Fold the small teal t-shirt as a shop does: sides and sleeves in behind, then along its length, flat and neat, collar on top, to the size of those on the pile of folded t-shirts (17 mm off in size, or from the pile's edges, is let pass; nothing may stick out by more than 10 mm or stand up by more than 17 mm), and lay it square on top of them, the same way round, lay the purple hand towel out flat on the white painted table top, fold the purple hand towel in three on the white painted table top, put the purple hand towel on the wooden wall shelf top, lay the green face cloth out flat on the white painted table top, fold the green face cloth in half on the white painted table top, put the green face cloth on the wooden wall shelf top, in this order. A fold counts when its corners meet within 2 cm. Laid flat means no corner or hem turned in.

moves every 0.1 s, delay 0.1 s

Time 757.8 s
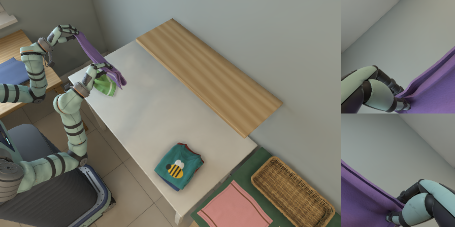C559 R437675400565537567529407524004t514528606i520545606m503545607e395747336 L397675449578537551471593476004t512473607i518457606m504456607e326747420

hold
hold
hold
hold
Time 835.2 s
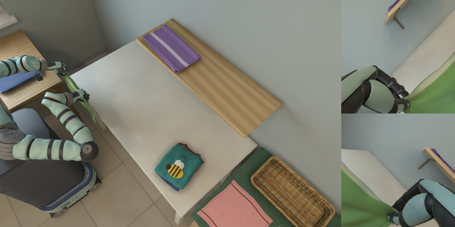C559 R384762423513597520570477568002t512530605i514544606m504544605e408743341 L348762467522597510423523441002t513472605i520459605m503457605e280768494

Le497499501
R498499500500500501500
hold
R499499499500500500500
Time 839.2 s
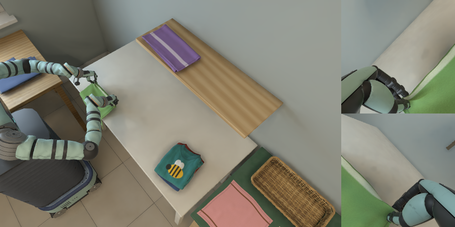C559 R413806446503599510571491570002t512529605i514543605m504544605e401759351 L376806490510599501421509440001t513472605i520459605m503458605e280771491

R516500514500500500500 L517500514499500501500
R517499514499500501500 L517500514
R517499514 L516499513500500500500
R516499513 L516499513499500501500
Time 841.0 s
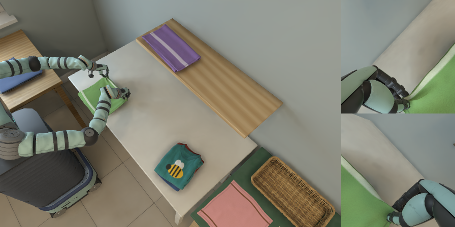C559 R428807459501600507572495570002t512529605i514543605m504544605e399755366 L392807503507600500421505439001t513472605i520459605m503458605e296764489

R505500506498500499500 L506499505501499501500
R505499505 L506499505502499502500
R504499504499500499500 L505500504502498502500
R503500502498500499500 L503499502
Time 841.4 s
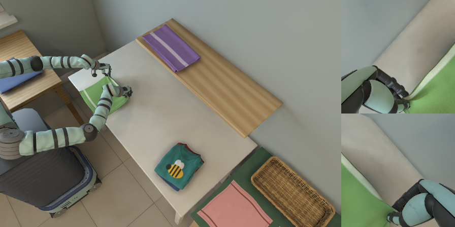C559 R431808462502600504572496570002t512529605i514543605m504544605e398754371 L395808506504600502422504438001t513472605i520459605m503458605e300762487

R501501501 L501500501501499501500
R499502500499500499500 L500502500
R499504499499500500500 L499504499500499501500
R498506498 L498506498
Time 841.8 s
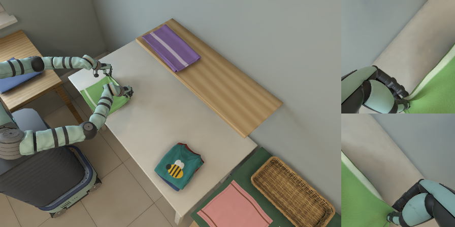C559 R432810462502600502572497570002t512529605i514543605m504544605e397755372 L396809506502600502423503436001t513472605i520459605m503458605e302762485

R497507498 L497507498499500501500
R497507498499500501500 L497507498
R497506497 L496506498
R497505497499500501500 L496505497500500501500
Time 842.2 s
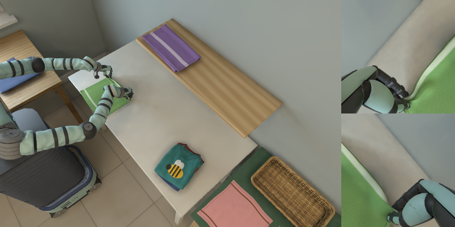C559 R431813461501600501572499570002t512529605i514543605m504544605e396756373 L395813505501600501423502436001t513472605i520459605m503458605e301763485

R496503497 L497503497499500501500
R497502498e500498502 L497502498
L498500498
hold
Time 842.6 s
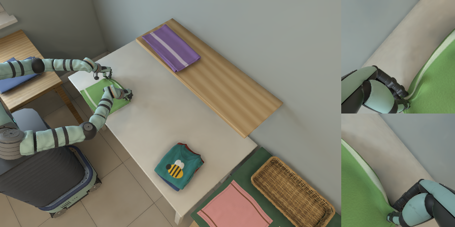C559 R430815461500600500571499570002t512529605i514543605m504544605e396756373 L394815505500600500423500436001t513472605i520459605m503458605e301764485

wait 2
R498499499 L499499499
L499500499
R499500499
hold
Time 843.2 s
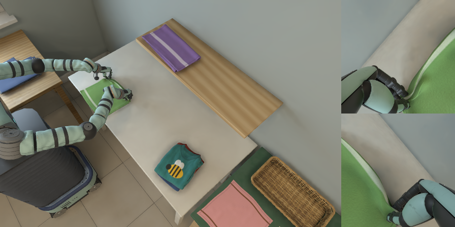C559 R430815461500600500572499570002t512529605i514543605m504544605e396756373 L394815505500600500423500436001t513472605i520459605m503458605e301764484

L499500500
R499500499
L499500499
hold
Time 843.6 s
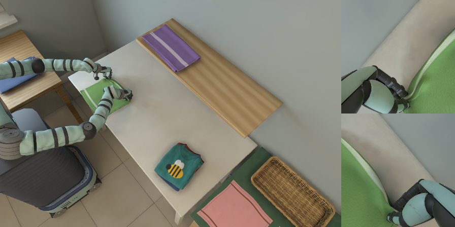C559 R430816461500600500572499570002t512529605i514543605m504544605e396756373 L394815505500600500423500436001t513472605i520459605m503458605e301764484

hold
hold
R499500499
L498501499
R499500499
L499500500
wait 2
Rt502520493
R501500500t501511496i503494498m499502499 L500500501t501490497i498502499m500498499
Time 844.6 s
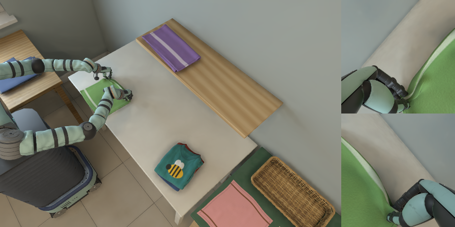C559 R430816461500600500572499570002t512529605i514543605m504544605e396757373 L394815505500600500423500436001t513472605i520459605m503458605e301764484

R503500501t501495500i502510501m499514501 L502500502t500505500i499488502m500487501
R504500502t500483499i502521500m500518500 L502501503t500516500i499477501m500477501
R504500503t500481499i501521499m500520500 L503500504t500518500i499478500m501480500
R504500502t500481499i501522498m500517500 L503499504t500518499i497477497m501485499
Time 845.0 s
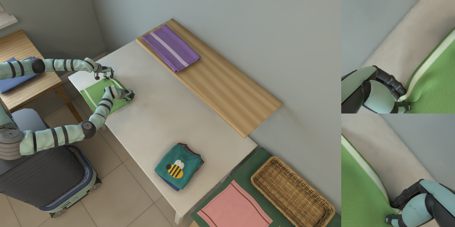C559 R432816462500600500572500570028t513518604i517558606m504560605e395756375 L395816506500600500423500436030t513483605i519442606m503439606e303763483

R503500501t500486499i501517498m500513500 L502499503t500513499i497483497m501491499
R503499501t499490499i501512498m500509499 L502498503i498488497m500496500
R503499502i501507499 L502498502i500498500
R503499502t499499500i500501500m500503500 L502499502t500494500i501506502m500502500
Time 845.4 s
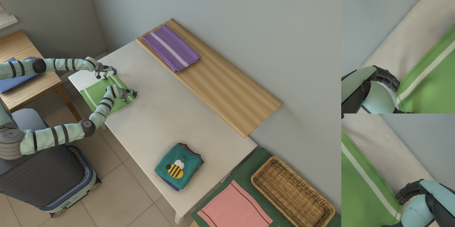C559 R433816463500600500571500570055t513505603i518575603m503572604e394756377 L397816508500600500423500436054t513495604i516425603m504431605e305762483

R503500501t500511501i499491502m500497501 L503500503t501485500i501512502m500504500
R503500501t501518500i499486501m500494501 L502501503t501479498i501514500m500506499
R503500502t501520498i499485500m500493500 L502501503t501483498i500511499m500505499
R503501502t501516498i500489499m500494500 L502501503t500491499m500504500
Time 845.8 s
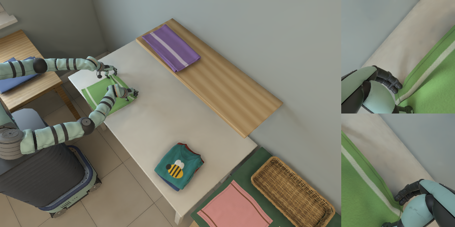C559 R435816464500600500571500570034t513518604i517564605m504567605e393755379 L398816509500600500423500436027t514477603i518439604m504437604e307761481

R504501502t500508499m500495500 L502500503t500498500m500503500
R503501502t500502500m500496500 L502500503t499502501i500501501
R503500501t500499501i500499501m500498501 L502501503m500501501
R504500501t500498501 L502501503t499502501m500501501
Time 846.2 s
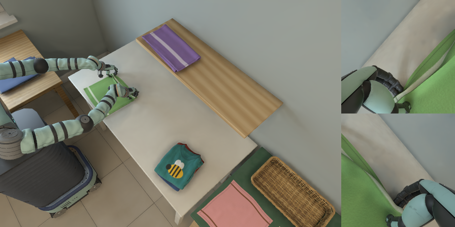C559 R437816465500600500571499570021t514525603i517557604m504560604e392754382 L400816511501600500423500437023t513477603i517443604m504441604e310759480

R504501502t499497501 L502501503
Rm500500501 Lt500501501
hold
hold
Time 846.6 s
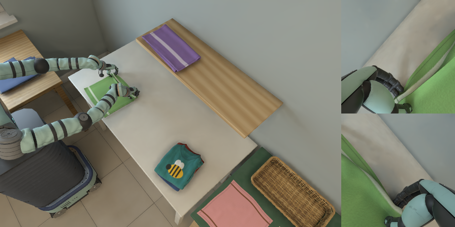C559 R438816466500600500572499570023t513522604i517557605m504558605e390754385 L400816512500600500423500436024t513479604i517443605m504442605e312758479

Lm500500501
Rt499498501i500502501m500502501 L499501500t500501500i500498501m500499501
R501502500t499492501i500508501m500508501 L500501501t499507500i500492501m500493501
Rt499486501i500514501m500513501 L501502502t499514500i500486500m500486500
R501502500t499485500i500515500m500514501 L501502502t500515500i500485500m500485500
R502502500t499484500i500513499m500512500 Lt500514500i501487500m499487500
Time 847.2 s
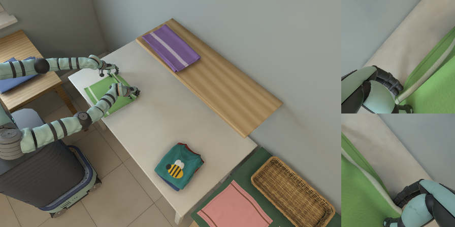C559 R439816466500600500571499570037t513516605i517566606m504566605e389753386 L401816512501600500423501436039t513486604i517434605m504434605e313757478

R501502500t499487499i500509499m500510500 L500501500t500511500i501491500m499490500
R500502500t499489499i501506499 L500501501t500509500i501494500
Rm499506500 Li500496499
R499501498 Lt499505499i500498499
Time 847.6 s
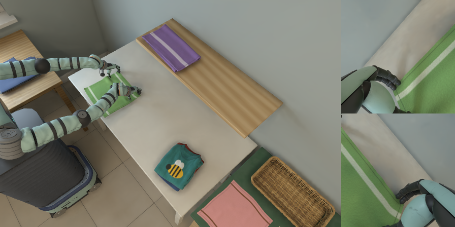C559 R440816467500600500572499570057t513505604i518576605m504573605e388753388 L402816513500600500423500436059t513496605i518424605m503425605e314756477

Ri500501500 Lt500496500i500501500m500501500
R499500498i500498501 L498500499t500489500i500507501m500504500
Rt500497500i499497501m500502501 Lt501482499i499511501m500506500
Rt500506501i499493501m500498501
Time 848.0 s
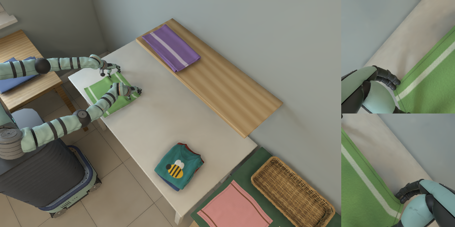C559 R440816467500600500572500570060t513503604i518577605m503575605e388753388 L402816513500600500423500436053t513492605i518426605m503427605e314756477

Rt500513500i499490500m500495500 Lt500490499i500507500m500505500
Rt501517500i500489500m500494500 Li500505499m500505500
R499500498i500492499 Lt499499500m500505500
Rt500509499i500494499m500494500 Lt499501500
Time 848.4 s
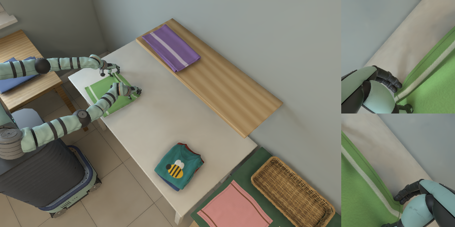C559 R440816467500600500572500570042t513514605i517566606m503570605e388753388 L402816513501600500423501436034t514480604i517434605m503433605e314756477

Ri500496499m500494500 Lm500503500
R498500498t500502499i500497500m500495500
Rt499500500m500496500 Lt499502500
Rt500499500 Lt499502501
